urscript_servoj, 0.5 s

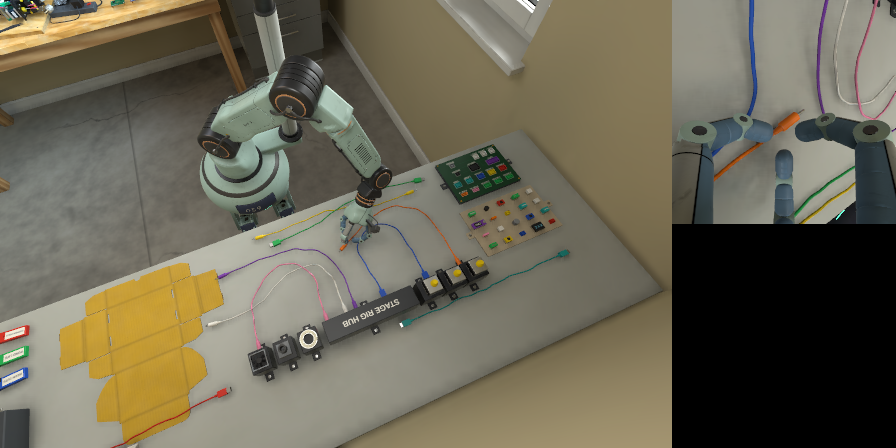R joints -52 39 110 127 -55 31, 348 246 28, 33 -50 -80, -50 -81 30, 25, tips 0 -20 133, 18 10 133, -18 11 133. Torso joints 282. Base. Camera 742 89 1019, -42 13 -90, 38 92 -4
servoj([-0.9025, 0.6791, 1.9255, 2.2251, -0.9513, 0.5432])
rq_move(209)
set_thumb([0.000, -0.020, 0.133])
set_index([0.018, 0.010, 0.133])
set_middle([-0.018, 0.011, 0.133])
set_torso([0.282])
set_base([0.000, 0.000, 0.0000])

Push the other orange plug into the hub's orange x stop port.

servoj([-0.8961, 0.6890, 2.0156, 2.0448, -0.8458, 0.5815])
rq_move(208)
set_thumb([0.000, -0.021, 0.132])
set_middle([-0.018, 0.010, 0.133])
set_base([0.000, 0.000, -0.0001])
